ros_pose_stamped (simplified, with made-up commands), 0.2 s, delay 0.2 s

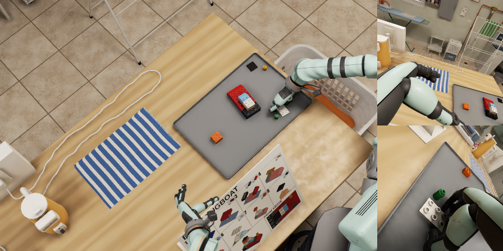R 422 -449 2, 0 0 -100, 63 77 0, 26, tips 13 13 90, 13 66 91, 5 37 63. L 546 44 362, -15 -84 -53, -98 6 19, 81, tips 13 10 103, 18 -89 104, 3 -90 105. Base. Camera 355 363 1701, 20 -35 -92, -94 -34 -8
right_pose: {position: {x: 0.4217, y: -0.4488, z: 0.0015}, orientation: {x: 0.336, y: 0.942, z: 0.002, w: 0.002}}
right_gripper: {position: 0.0263}
right_thumb: {thumb_x: 0.0132, thumb_y: 0.0126, thumb_z: 0.0903}
right_index: {index_x: 0.0132, index_y: 0.0662, index_z: 0.0910}
right_middle: {middle_x: 0.0053, middle_y: 0.0368, middle_z: 0.0628}
left_pose: {position: {x: 0.5465, y: 0.0436, z: 0.3622}, orientation: {x: 0.633, y: -0.603, z: 0.268, w: 0.406}}
left_gripper: {position: 0.0806}
left_thumb: {thumb_x: 0.0127, thumb_y: 0.0103, thumb_z: 0.1033}
left_index: {index_x: 0.0178, index_y: -0.0890, index_z: 0.1043}
left_middle: {middle_x: 0.0034, middle_y: -0.0895, middle_z: 0.1053}
base: {forward: 0.0000, left: 0.0000, turn_left: 0.000}

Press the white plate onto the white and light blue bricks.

right_pose: {position: {x: 0.4210, y: -0.4490, z: -0.0008}, orientation: {x: 0.335, y: 0.942, z: 0.001, w: 0.000}}
right_gripper: {position: 0.0191}
right_thumb: {thumb_x: 0.0141, thumb_y: 0.0175, thumb_z: 0.0902}
right_index: {index_x: 0.0142, index_y: 0.0612, index_z: 0.0909}
right_middle: {middle_x: 0.0053, middle_y: 0.0368, middle_z: 0.0627}
left_pose: {position: {x: 0.5468, y: 0.0429, z: 0.3621}, orientation: {x: 0.633, y: -0.603, z: 0.268, w: 0.406}}
left_middle: {middle_x: 0.0034, middle_y: -0.0894, middle_z: 0.1053}
base: {forward: -0.0001, left: -0.0001, turn_left: 0.000}
